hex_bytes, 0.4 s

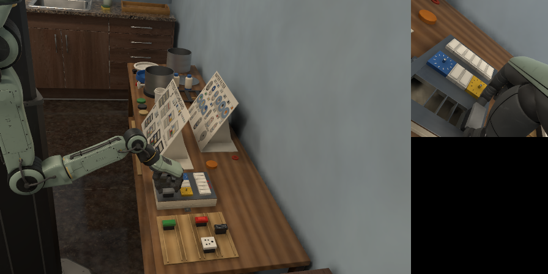R -39 854 1084, 3 100 1, 97 -3 23, 24, tips 20 26 148, 20 84 150, 8 54 76, -13 52 68. Base. Camera 927, 6 49 87, 99 -12 0

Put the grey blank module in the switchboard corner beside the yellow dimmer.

8077F3898800800800EC1800800800800800800800800800800800800800800800
